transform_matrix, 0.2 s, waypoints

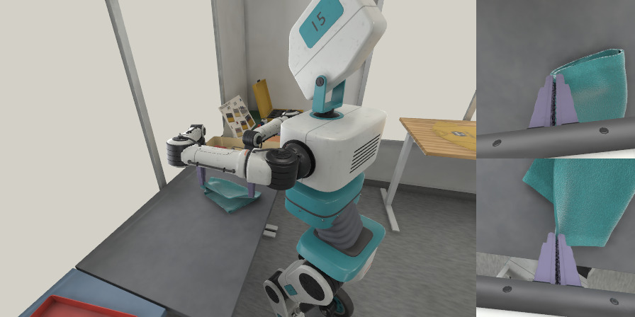R 303 121 81, -4 9 -100, 44 -89 -10, 3. L 541 229 81, -4 9 -100, 41 -91 -10, 4. Base. Camera -271 631 676, 69 -54 -47, -64 -77 -6
right matrix: 0.897 0.441 -0.039 0.303 0.443 -0.892 0.088 0.121 0.004 -0.097 -0.995 0.081; gripper: 0.003
left matrix: 0.913 0.406 -0.043 0.541 0.408 -0.909 0.088 0.229 -0.003 -0.098 -0.995 0.081; gripper: 0.004
base: 0.000 0.000 0.000

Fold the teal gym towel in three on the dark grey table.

right matrix: 0.897 0.441 -0.039 0.304 0.443 -0.892 0.088 0.134 0.004 -0.096 -0.995 0.076; gripper: 0.000
left matrix: 0.913 0.406 -0.043 0.542 0.408 -0.909 0.089 0.243 -0.003 -0.099 -0.995 0.070; gripper: 0.000
